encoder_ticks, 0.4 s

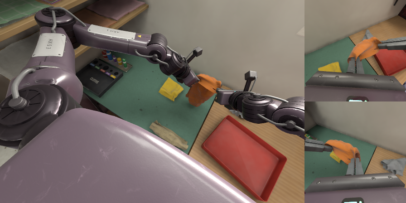R joints 81 47 -94 117 -35 -34 -74, 546 -28 298, 64 43 -64, 56 -83 1, 3. L joints 89 57 -101 119 -35 -23 -77, 547 88 298, 59 -43 -68, -59 -81 0, 2. Torso joints 852. Base. Head 35 59. Camera 112 39 746, 41 29 -86, 57 -82 0
2971,2588,983,3383,1647,1666,1204,3,3059,2694,904,3398,1655,1788,1174,2,852,0,0,2048,2444,2724

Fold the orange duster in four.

2971,2588,983,3383,1646,1665,1205,3,3058,2696,904,3397,1660,1794,1168,3,852,0,0,2048,2444,2724
